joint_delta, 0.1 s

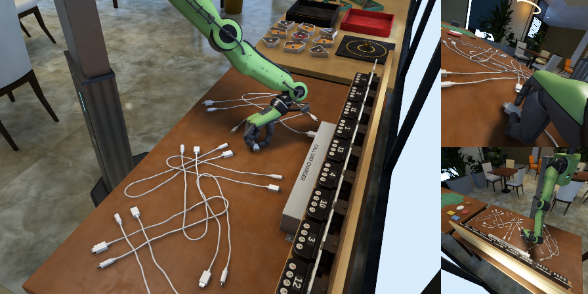R joints 29 33 20 -106 165, 240 -543 805, -36 -22 -91, -92 22 31, 6, tips 17 31 107, 18 62 108, 7 44 74, -10 40 66. Torso joints 802. Base. Camera -299 -1208 1536, 40 65 -65, 86 -52 1

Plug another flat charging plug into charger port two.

R501499489510500501i499500500m499500500r500500499 B500500500
